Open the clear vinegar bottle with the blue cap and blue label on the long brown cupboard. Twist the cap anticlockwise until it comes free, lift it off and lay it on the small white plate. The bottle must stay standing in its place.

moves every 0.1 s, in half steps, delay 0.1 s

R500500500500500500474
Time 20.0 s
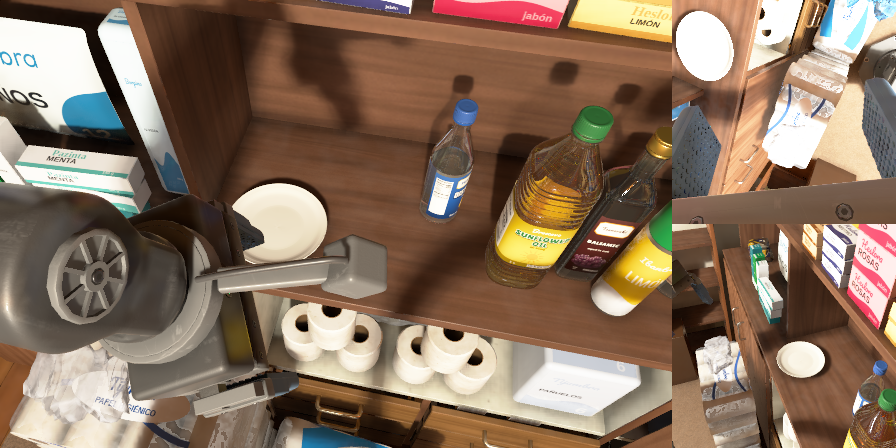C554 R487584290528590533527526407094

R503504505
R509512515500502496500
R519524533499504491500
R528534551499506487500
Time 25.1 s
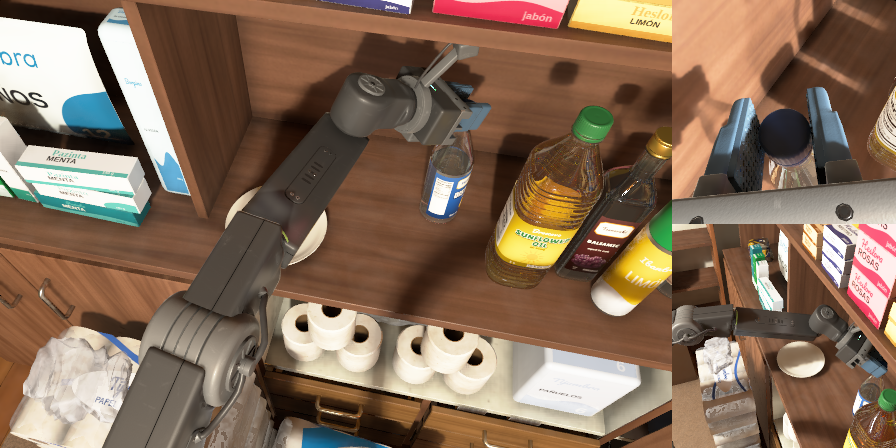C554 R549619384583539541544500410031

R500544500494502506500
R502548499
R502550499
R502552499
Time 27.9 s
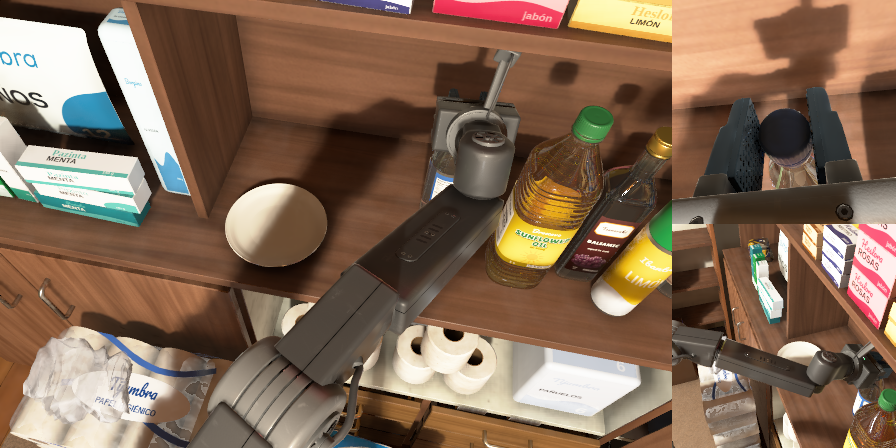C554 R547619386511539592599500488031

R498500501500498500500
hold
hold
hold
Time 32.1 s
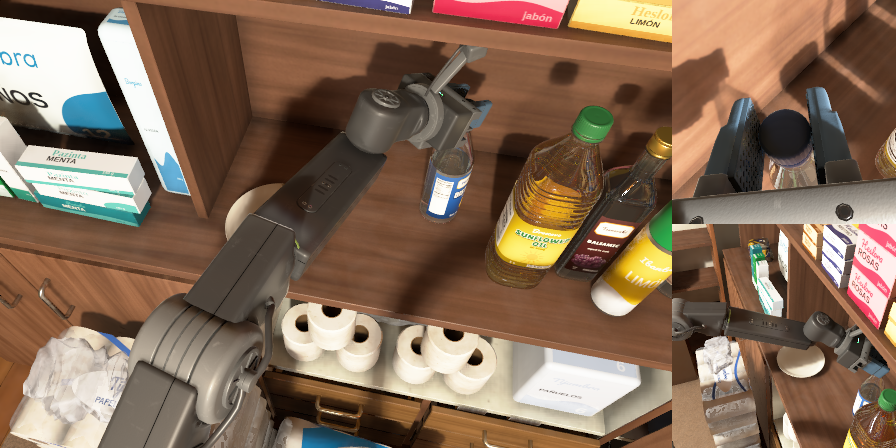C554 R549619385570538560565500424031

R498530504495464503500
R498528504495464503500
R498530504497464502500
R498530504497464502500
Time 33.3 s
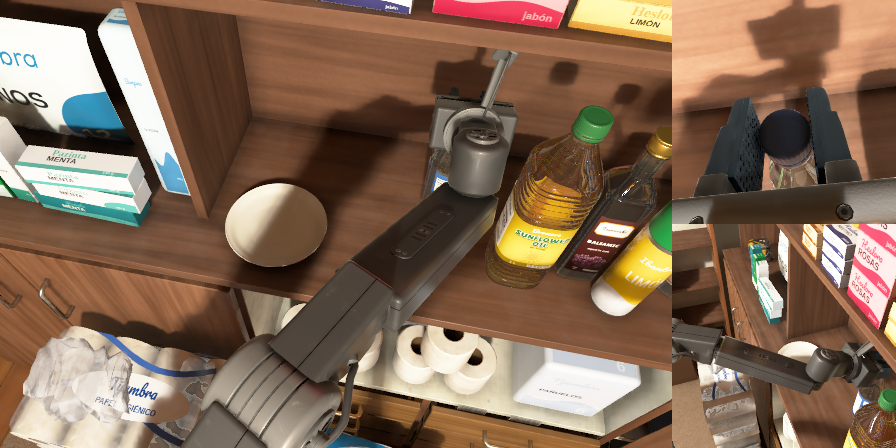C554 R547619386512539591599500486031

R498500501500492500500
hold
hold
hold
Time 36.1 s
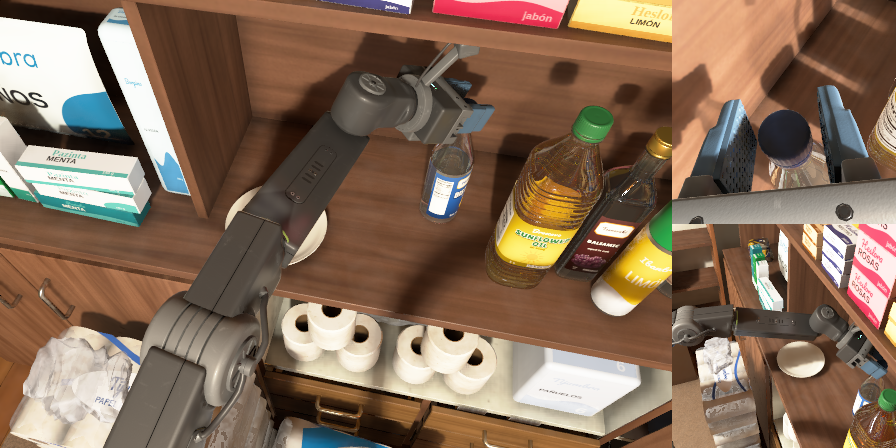C554 R549619384583539540544500410043

hold
R500500500500500500460
R500500500500500500460
R500500500500500500460
R500500500500500500464
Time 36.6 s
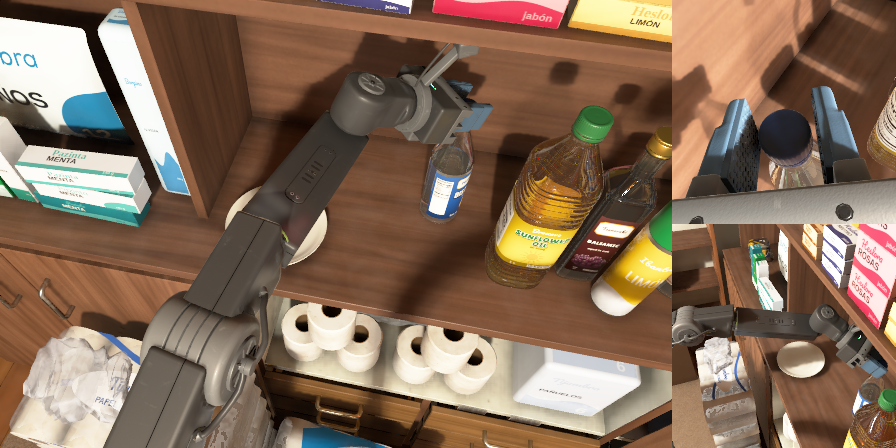C554 R549619385583539540544500410032

hold
hold
R501506502500496500500
R499516503498488501500
R499522503497478502500
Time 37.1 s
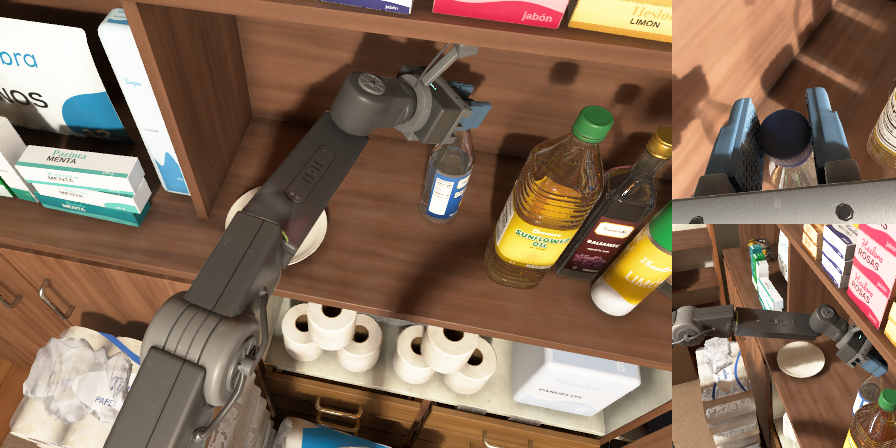C554 R549619385583539541545500411030

R499522503497470502500
R499522503498466501500
R498522504499466503500
R498522504498464504500
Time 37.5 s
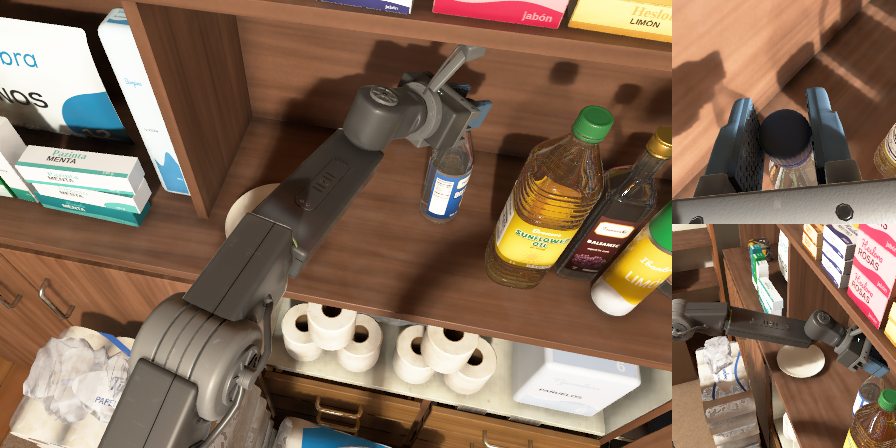C554 R549619385573538556561500421030

R498522504497464502500
R498522504497464502500
R498522504497464502500
R497522502497464502500
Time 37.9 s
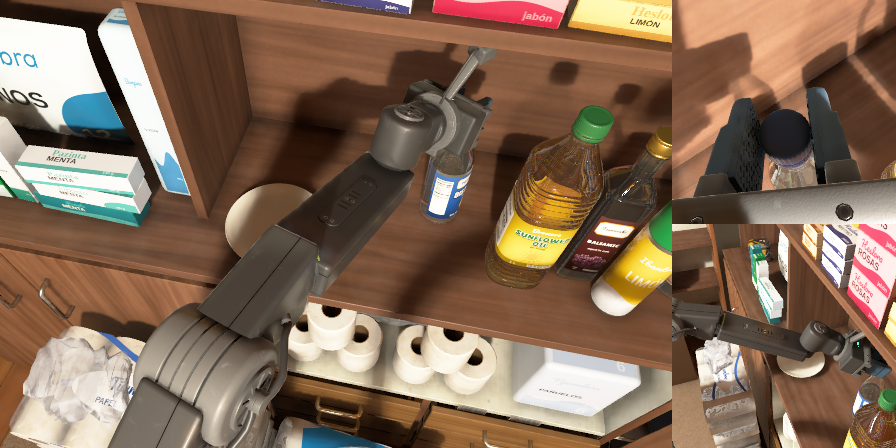C554 R548619386557539572578500438030

R497522502498464504500
R495522503498464501500
R495522503498464501500
R495522503497464502500
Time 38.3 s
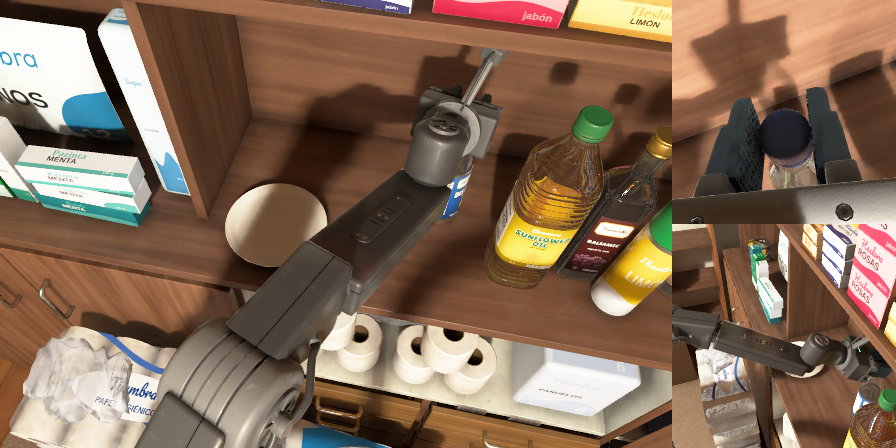C554 R547619386535538585593500462030

R495522503497464502500
R497516502498468501500
R497506502500474500500
R497500502500484500500
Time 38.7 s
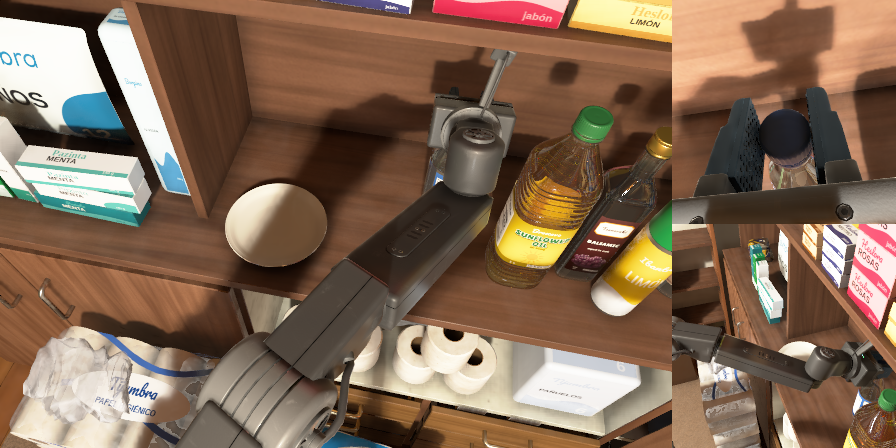C554 R547619386514539591599500484030

R498500501500492500500
hold
hold
hold
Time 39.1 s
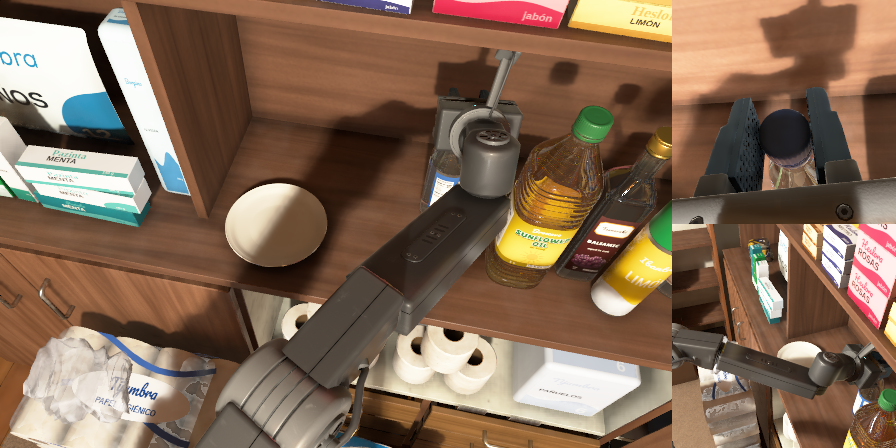C554 R547618386510539592599500490030

R498500501501500502512
hold
hold
hold
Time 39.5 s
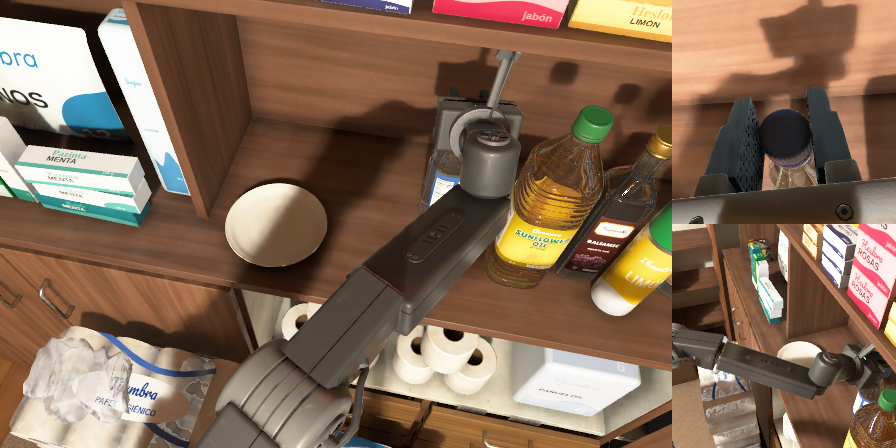C554 R547618386510539592599500490030

R502500499500500500500
hold
R503498501500508500500
R503498501500524500500
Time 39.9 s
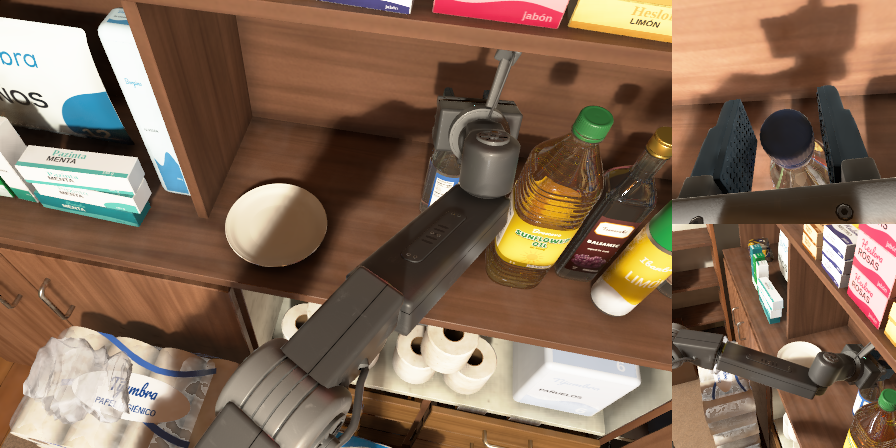C554 R547619386510539592599500489042

R503500501500536500500
R503502498500540500500
R505500497500540500500
R503498498500540500500
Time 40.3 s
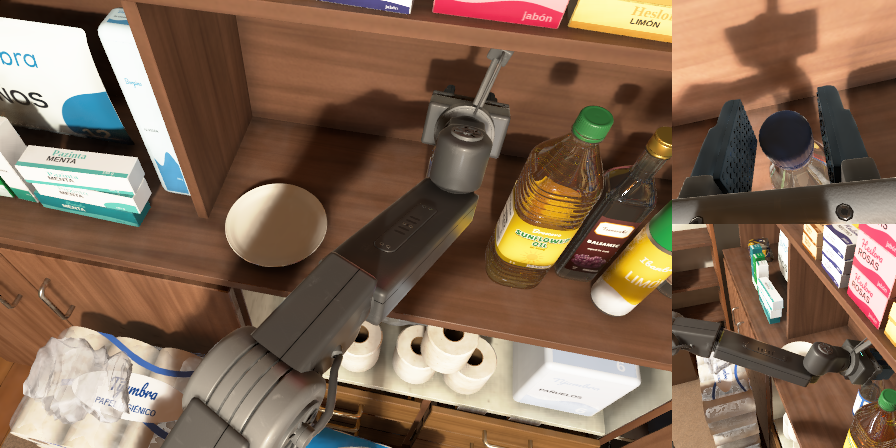C554 R547619386532538587594500465042

R502500499498540501500
R503502498500540500500
R505500497500540500500
R503500498500540500500
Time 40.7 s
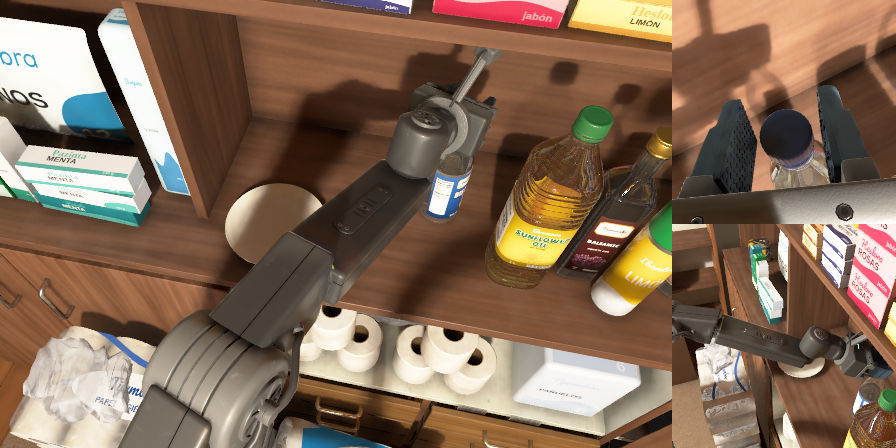C554 R548618386556539574580500440042

R501502497499540498500
R502500496499540498500
R505500497500540500500
R503500498500540500500
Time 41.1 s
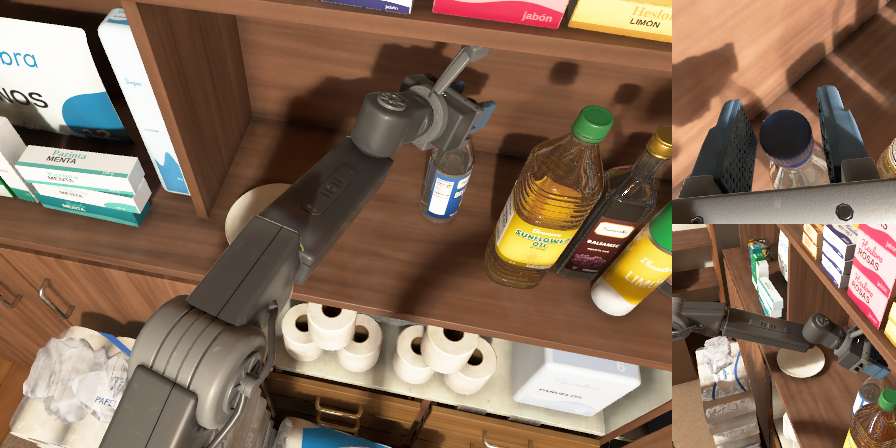C554 R549618385574539555559500419042

R501500497500530500500
R499500498500516500500
hold
hold
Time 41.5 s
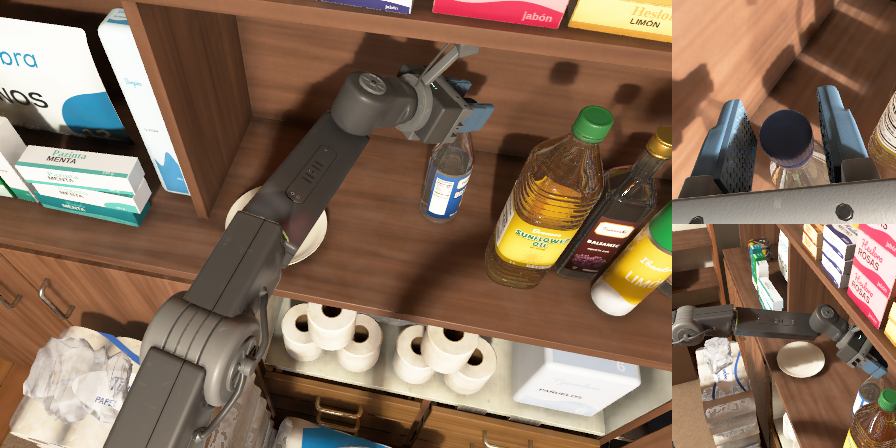C554 R549618385583539541544500410042

R502500499
hold
R502500499500500500460
R500500500500500500460
R500500500500500500460
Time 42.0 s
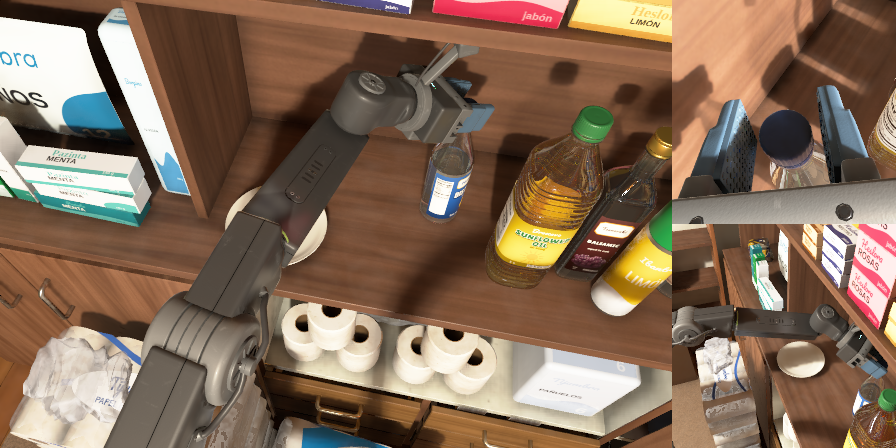C554 R549619385583539540544500410038

R500500500500500500462
hold
hold
R500502500500498500500
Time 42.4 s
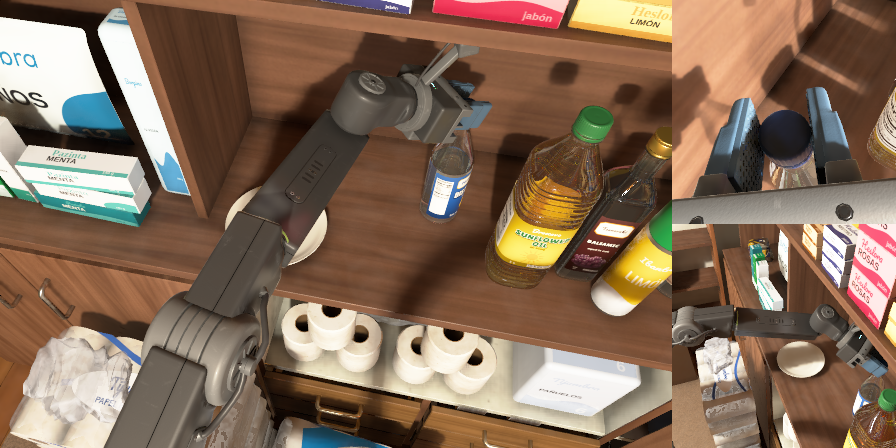C554 R549619385583539540544500410031

R498510501498492501500
R499520503498484501500
R499522503498476501500
R498522504497468502500
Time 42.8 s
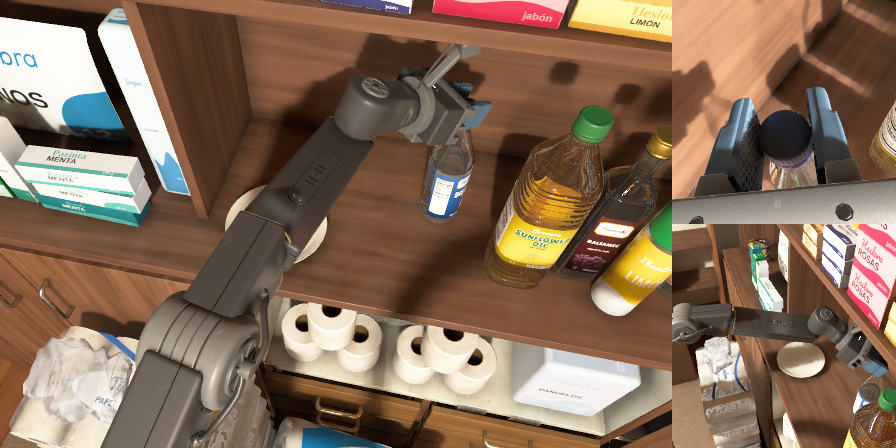C554 R549618385578538549553500415031

R498522504497464502500
R498522504497464502500
R498522504497464502500
R498522504497464502500
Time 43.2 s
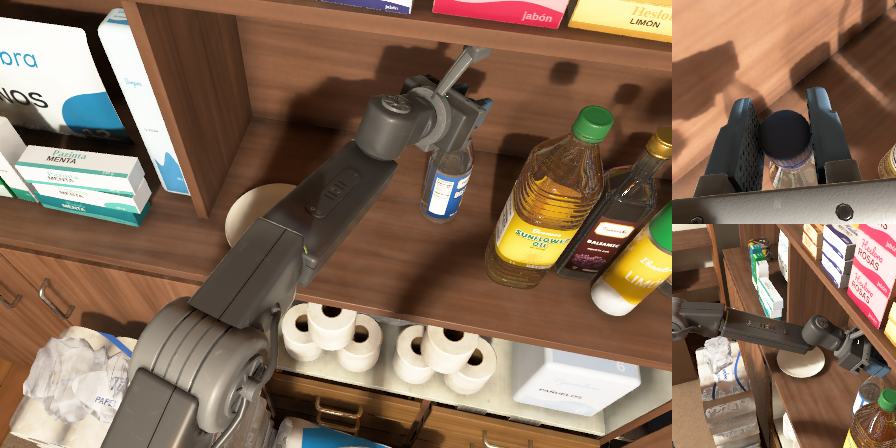C554 R548618386564539566572500431031

R497522502498464504500
R497522502497464502500
R495522503497464502500
R495522503498464501500
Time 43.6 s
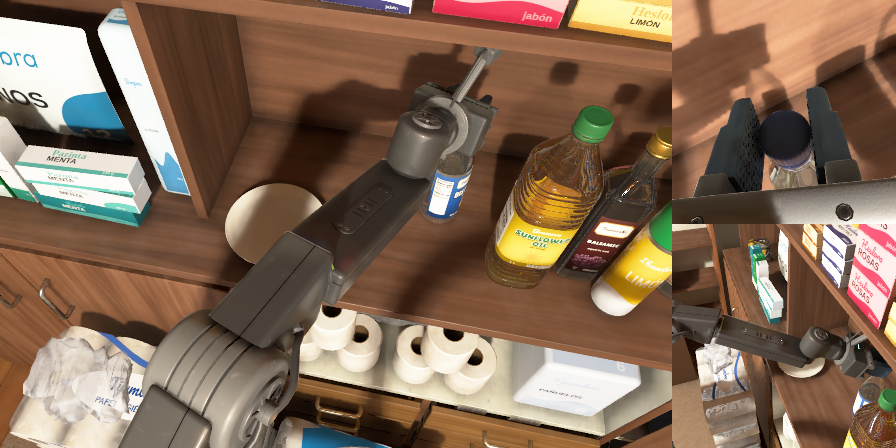C554 R548618386545539580587500451031

R495522503497464502500
R495522503497464502500
R495522503497464502500
R495520503498464501500
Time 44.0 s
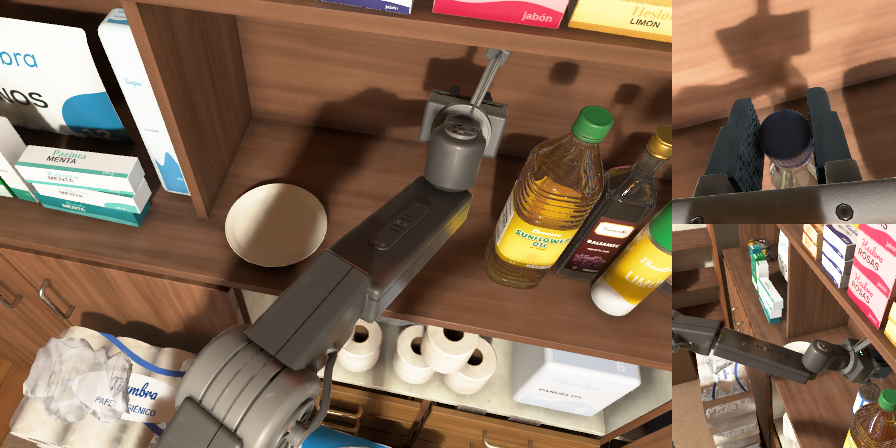C554 R547618386524539589597500474031

R497510502498470501500
R497502502500480500500
R498500501500488500500
hold
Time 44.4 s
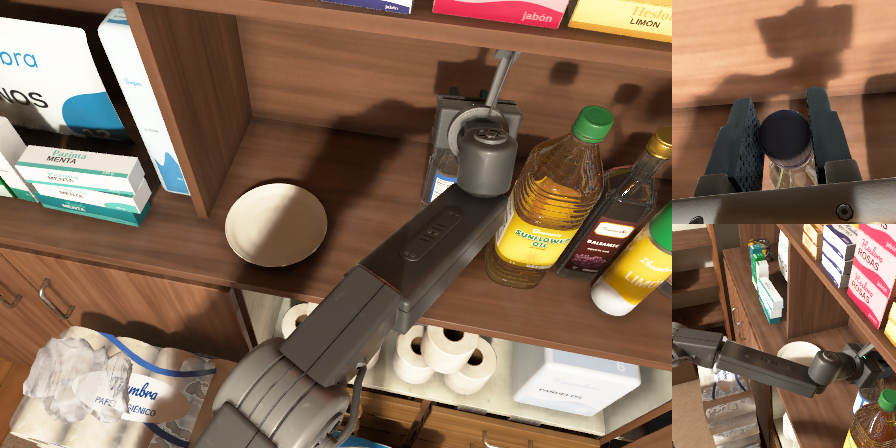C554 R547618386510539592599500489031

hold
hold
R500500500500500500512
hold
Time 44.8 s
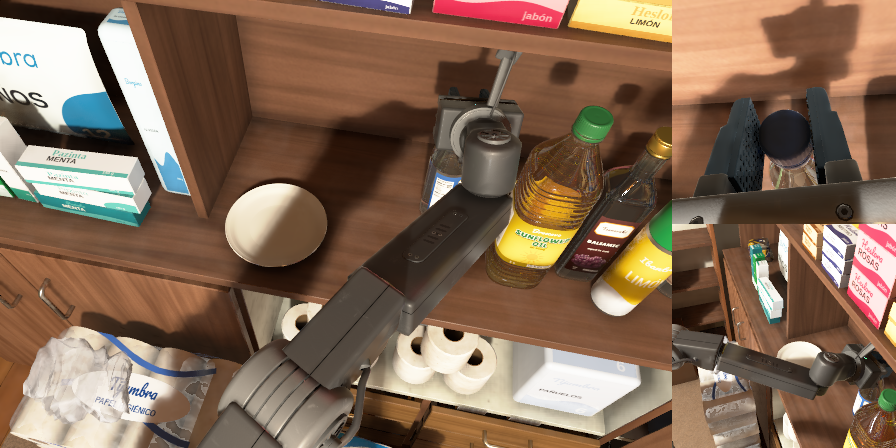C554 R547618386509539592600500490031

hold
hold
hold
hold
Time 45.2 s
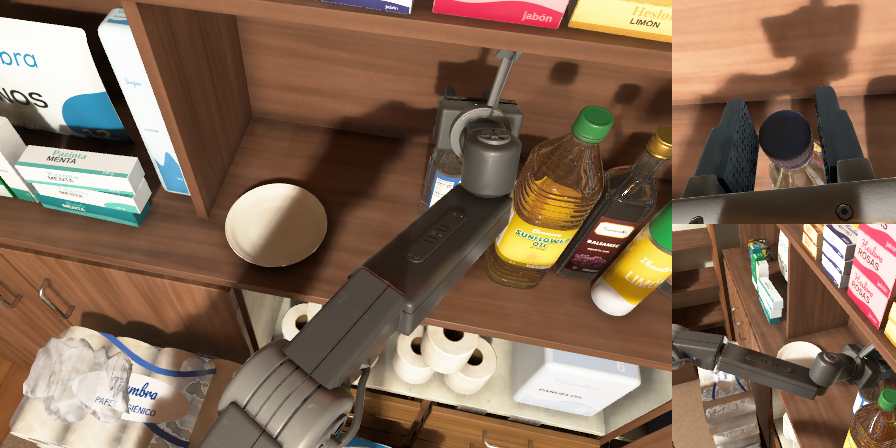C554 R547618386509539592600500490043

R500498500500510500500
R503498501500524500500
R503496501502536499500
R503498498500540500500
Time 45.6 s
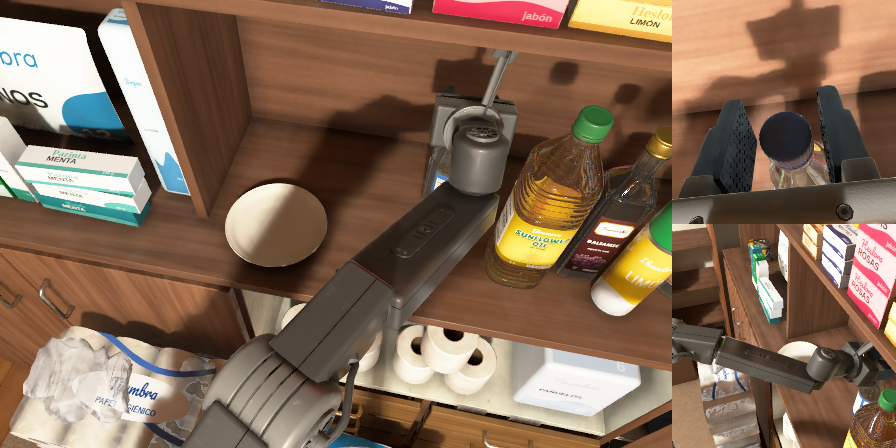C554 R547618387523538590597500475043

R503498498500540500500
R504498500502540499500
R502500499500540500500
R502500496500538500500
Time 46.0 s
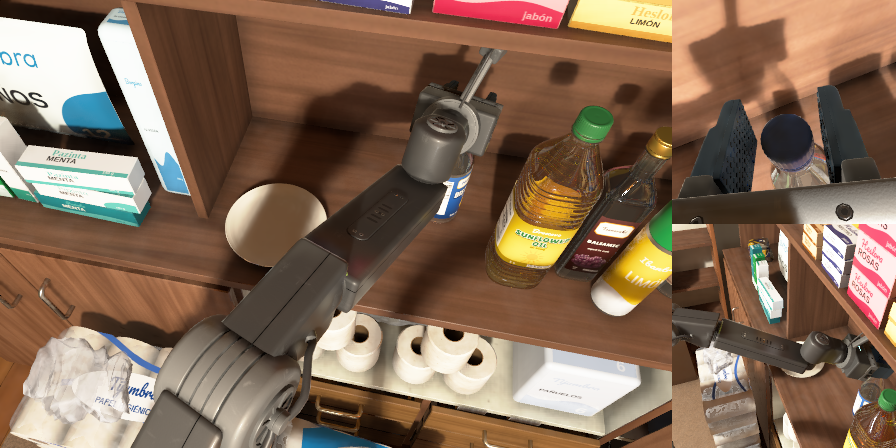C554 R548618386547538579586500449043

R504498495500538500500
R505496497502540499500
R502498499500540500500
R503498498499540498500
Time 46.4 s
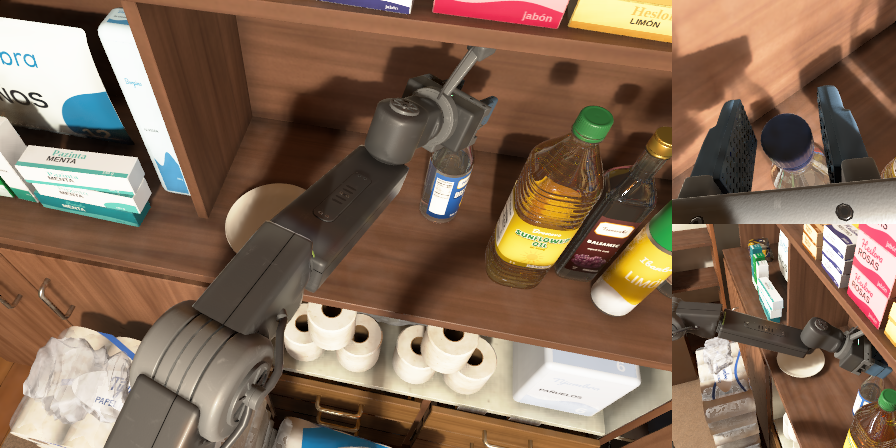C554 R549617386565538566571500429043

R502498496499540498500
R502498496500540500500
R501498497500532500500
R501500497
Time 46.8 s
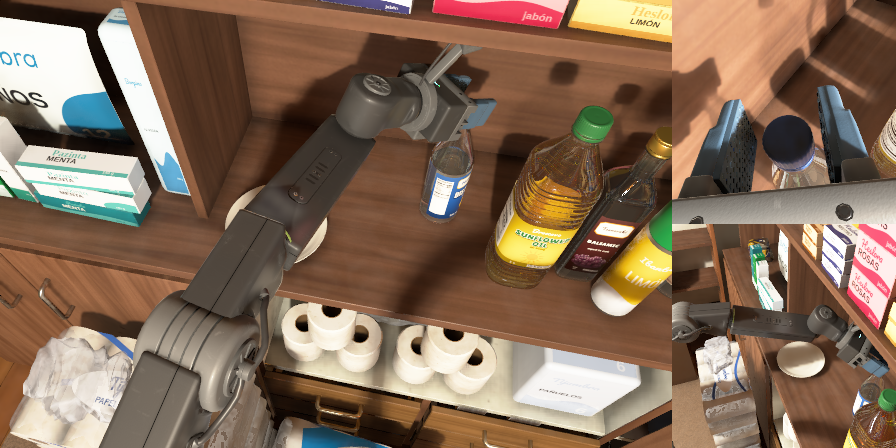C554 R549617385582538543546500411043

hold
R502500499502502499500
R500500500
R500500500500500500500
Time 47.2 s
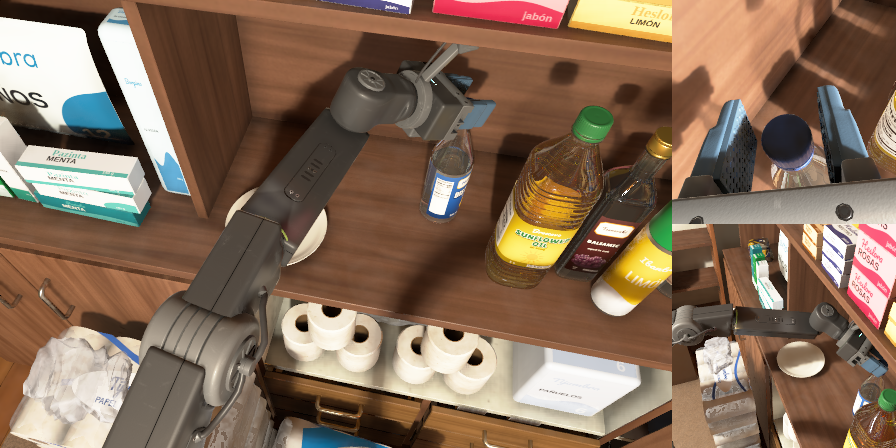C554 R549617385583537541544500410043

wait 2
R500500500500500500460
R500500500500500500460
R500500500500500500460
hold
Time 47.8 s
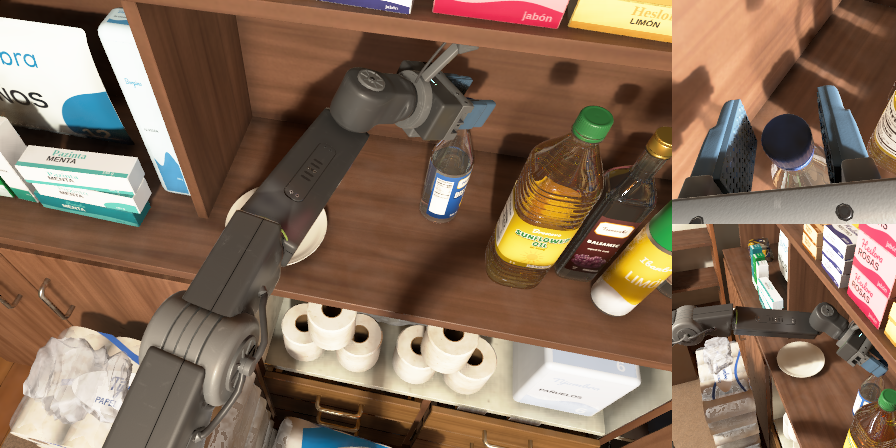C554 R549617385583538541544500410043

hold
R500500500500500500467
hold
R501510502498494501500
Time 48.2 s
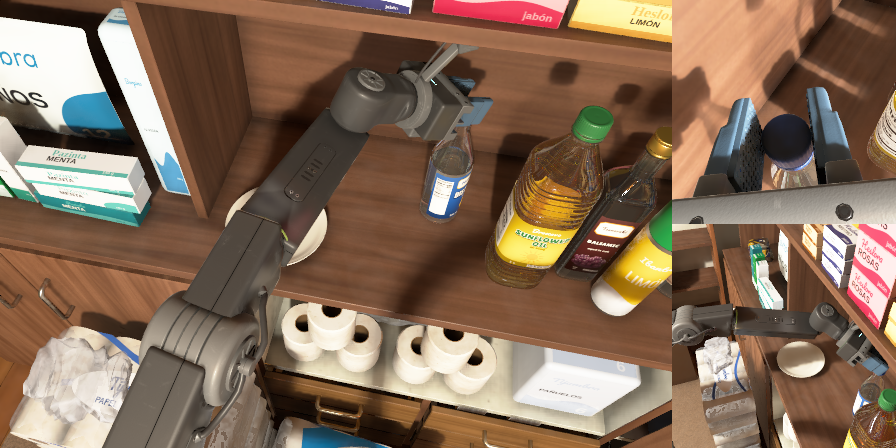C554 R549617385583538541544500410031

R499520503497484502500
R499522503497476502500
R499522503497470502500
R498522504497466502500
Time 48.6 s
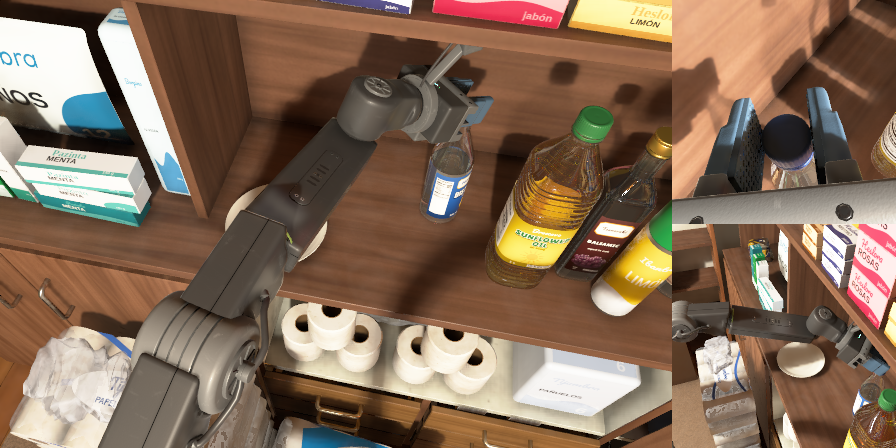C554 R549617385576538553557500418031

R498522504497464502500
R498522504497464502500
R498522504497464502500
R498522504497464502500
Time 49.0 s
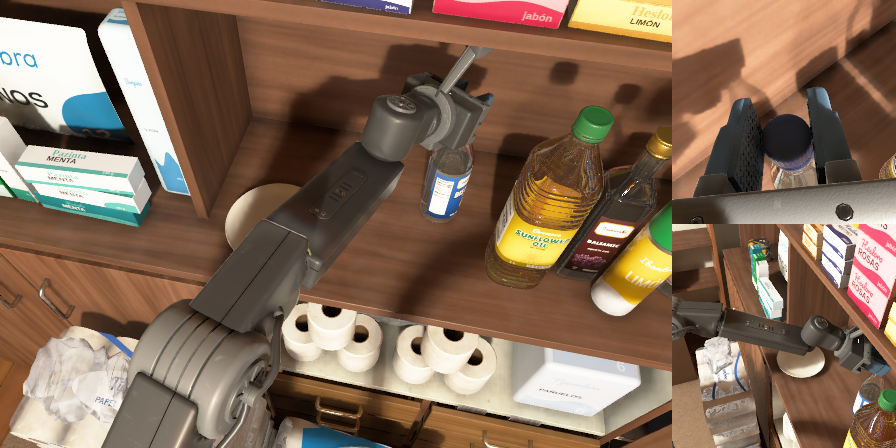C554 R548617386561538570576500435031

R497522502497464502500
R497524502497464502500
R497522502498464501500
R495522503497462502500
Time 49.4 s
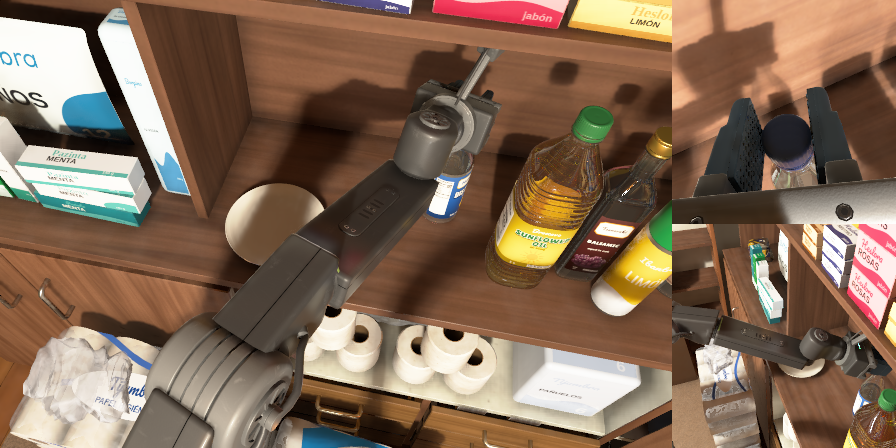C554 R548617386541537583590500456031

R495522503497462502500
R497522502497464502500
R495520503497466502500
R496510500498472501500
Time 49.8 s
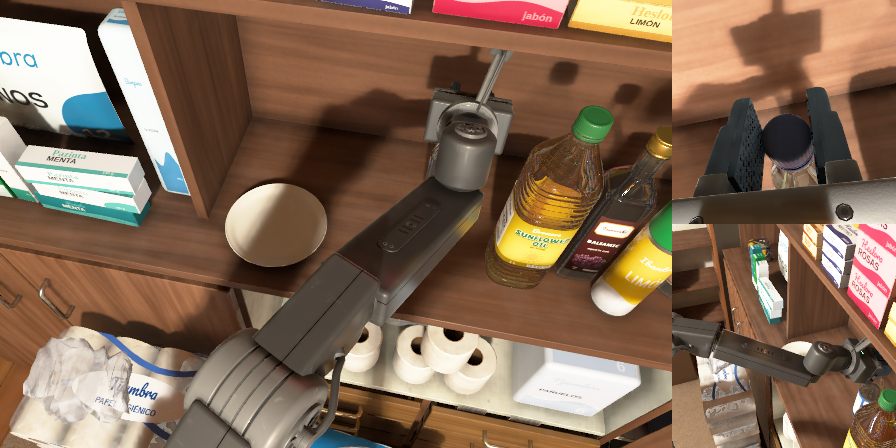C554 R547617386519538591598500480031

R496496500500478500500
R498494501502486499500
R500494500
hold
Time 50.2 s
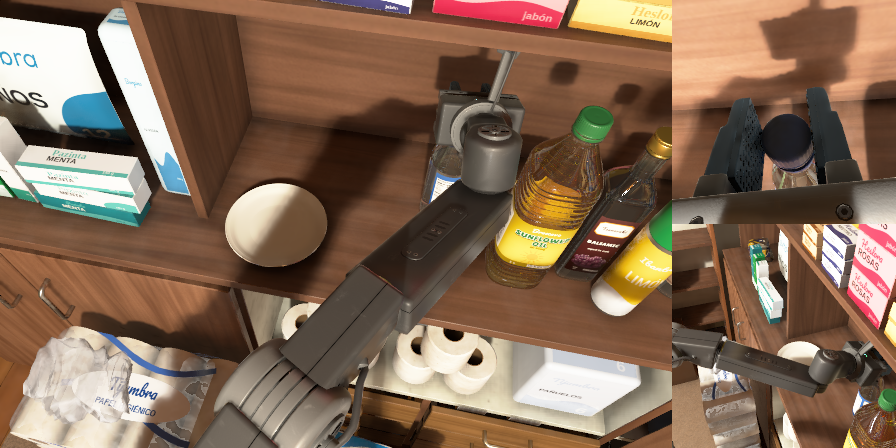C554 R547616386509537592600500490031

hold
R500494500503500501500
R500488500504500500500
R499484498509500499500
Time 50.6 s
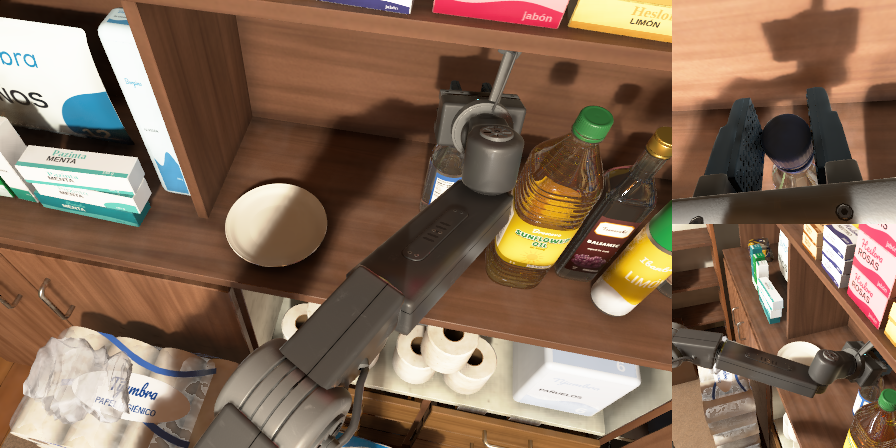C554 R547615386509535593600500490031

R499486498513500499500
R498490497513500499500
R499494494511500498500
R497496488506500499500
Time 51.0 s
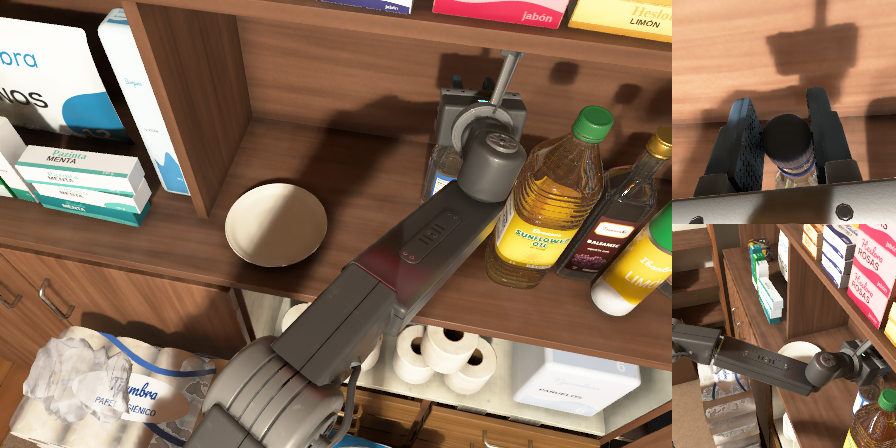C554 R546612385510527596600500490031

R492498479
R478500467
R459508459498498501500
R433518458496494500500
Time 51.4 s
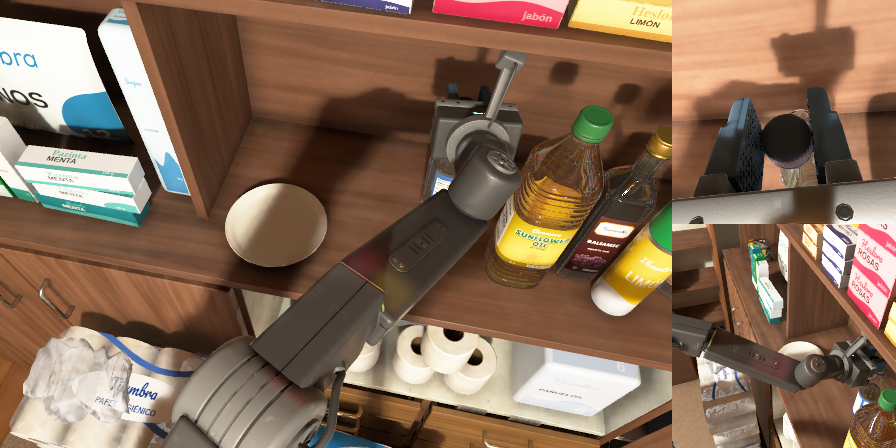C554 R542613379509526596600500491031

R414528465491490501500
R403538474488488500500
R399546483488486500500
R397552492488486500500
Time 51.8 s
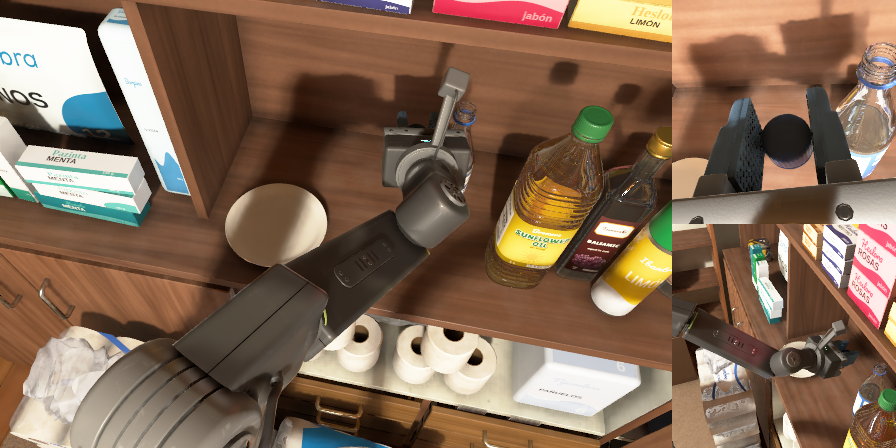C554 R523620373502533595600500498031

R400556497488486500500
R405560501488488500500
R407564504488488500500
R411568507491490501500
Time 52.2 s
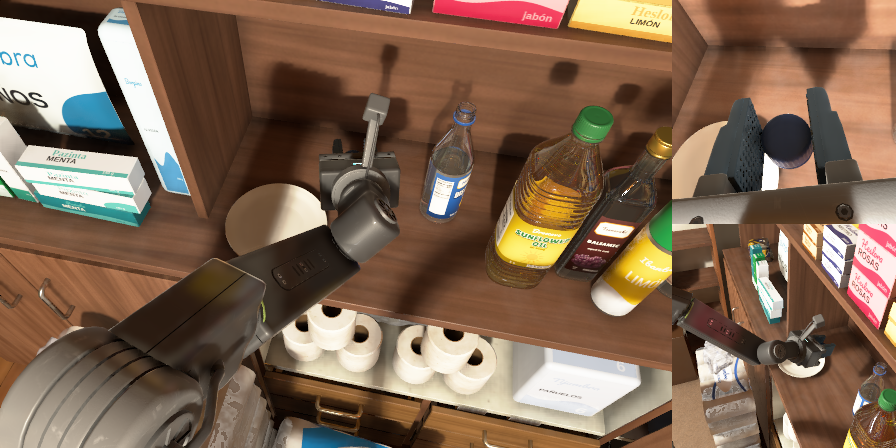C554 R502632373493540591600500507031

R414572507493490500500
R419576509493492500500
R426580512493494500500
R436582510496496500500
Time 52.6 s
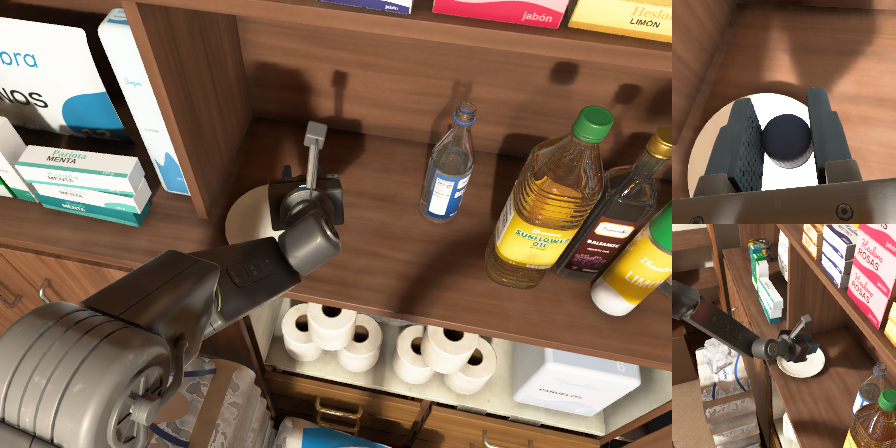C554 R485648375488545589599500513031

R448578510
R465568507500498500500
R477558504
R489542502
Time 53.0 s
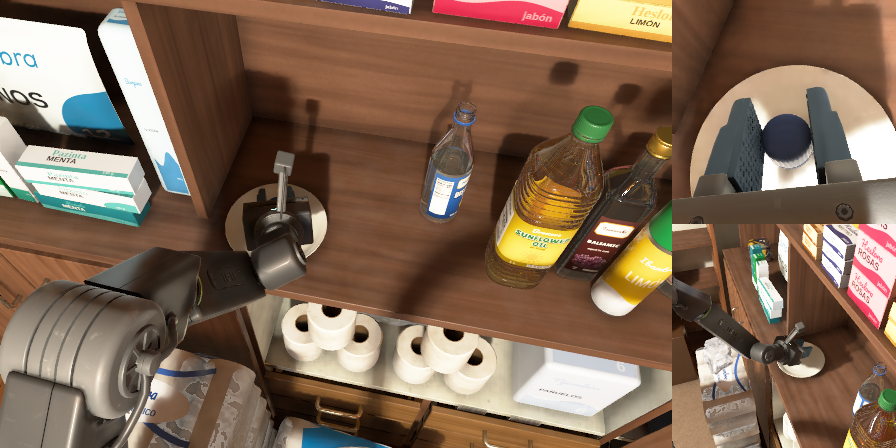C554 R477663377487545588599500514031

R494528501
R498512501
hold
hold
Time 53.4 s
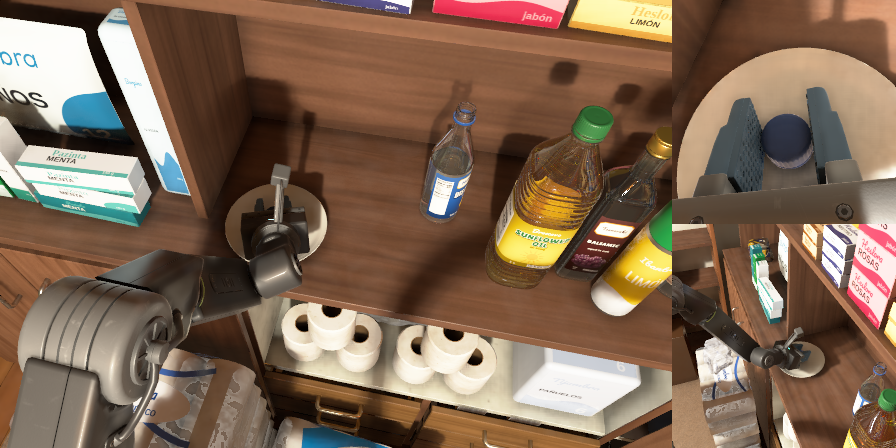C554 R476667377487545588599500514031

R503508501
R503516501
R501518502
R500514500
R500510500
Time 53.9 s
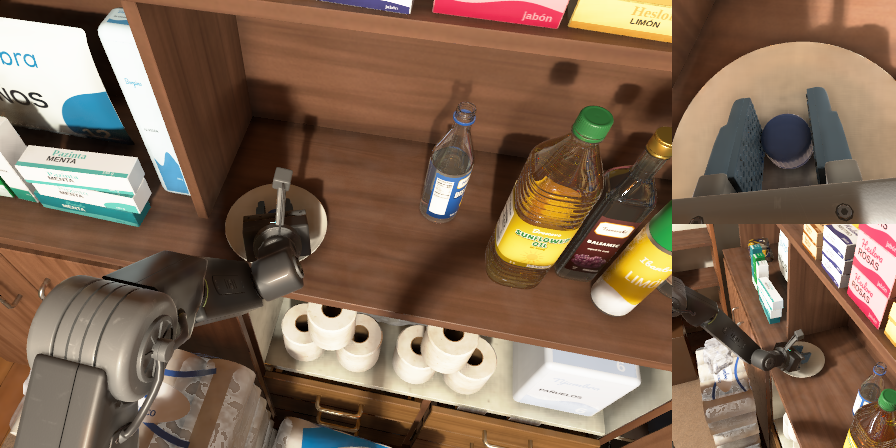C554 R477669377487545588599500514031

R500506500
hold
hold
R500502500499500498516
hold
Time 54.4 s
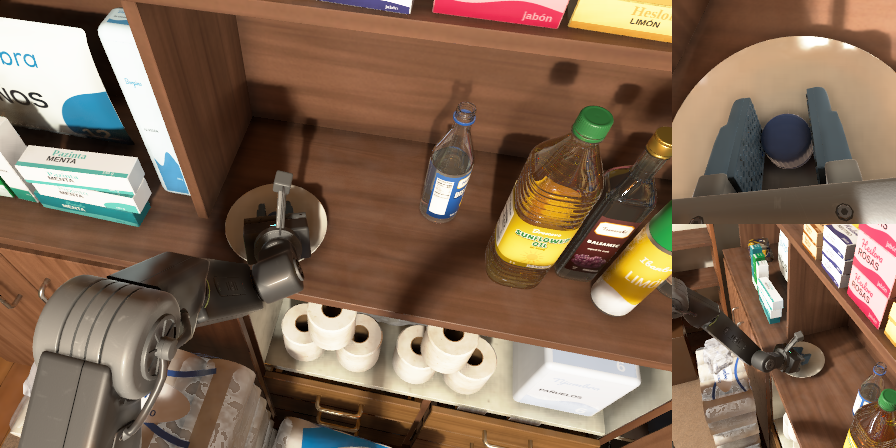C554 R477670377487545588599500514031

hold
hold
hold
hold
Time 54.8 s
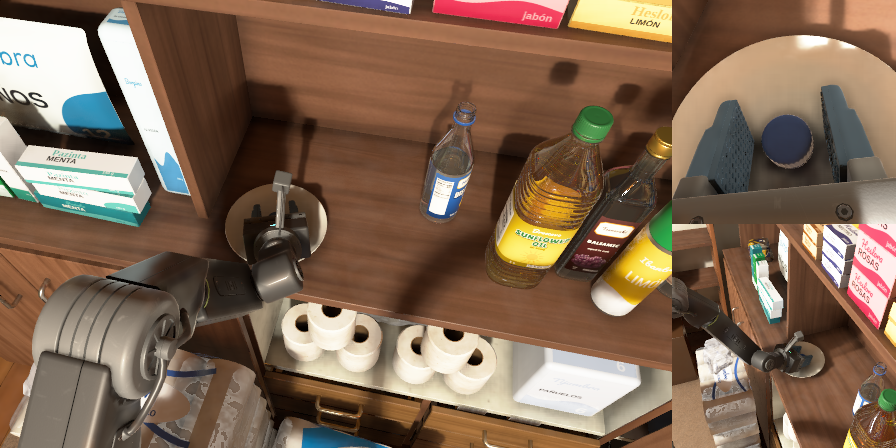C554 R477671377487545588599500514047

R499496498
R500490496
R502476487498500501500
R502464476496500500500
R501452460490500499500
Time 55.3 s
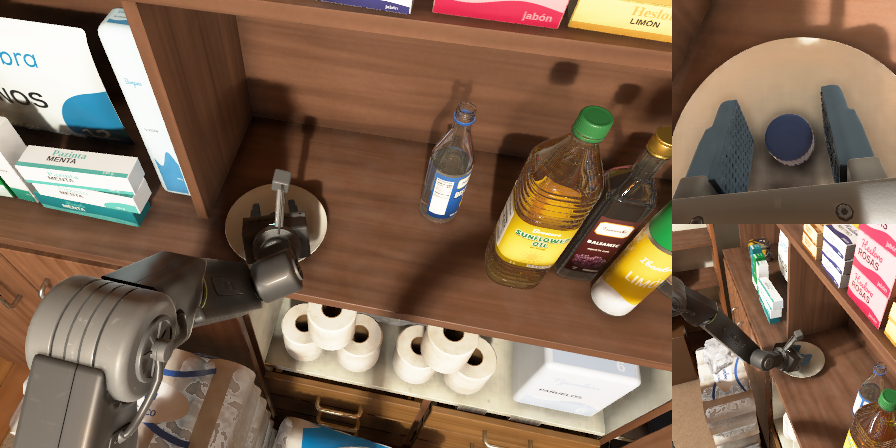C554 R477667375487546588599500514047

R498444443485500498500
R499440428479500496500
R498442419476500495500
R499446417477500497500
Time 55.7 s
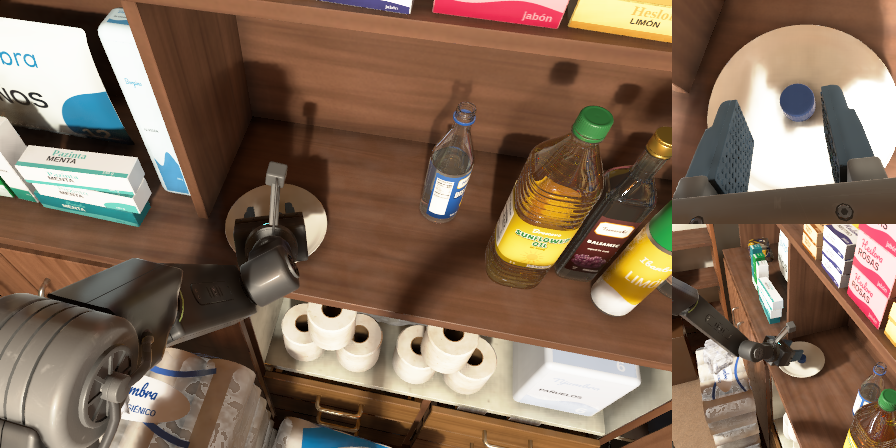C554 R477656362488557582599500514047

R496448416483500499500
R496456423487500498500
R497464437490500499500
R497474453
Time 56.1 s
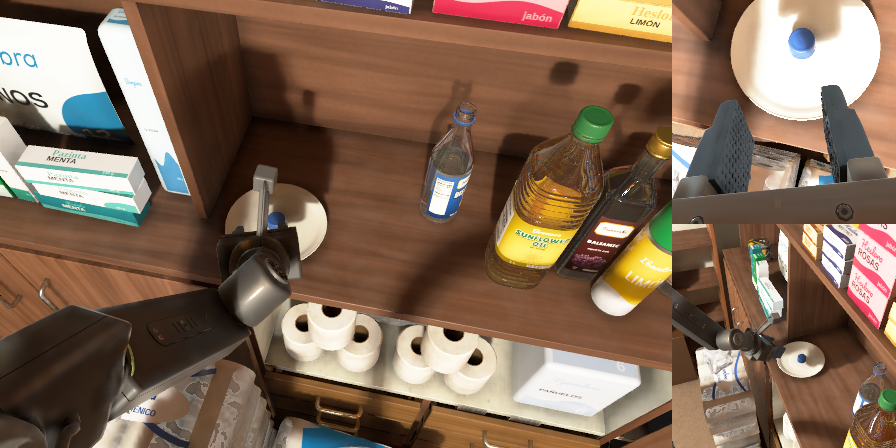C554 R476645346490566575599500514047

R498482466
R498490480
hold
hold
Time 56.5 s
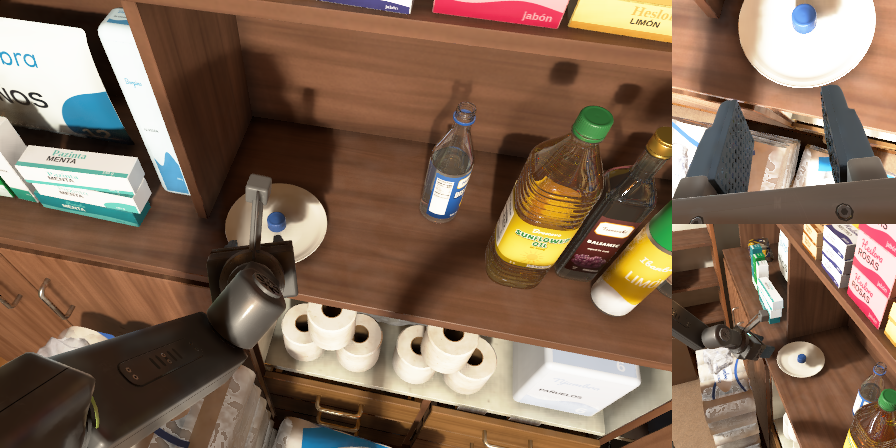C554 R475642340490567574599500514047

R500500500
hold
hold
hold
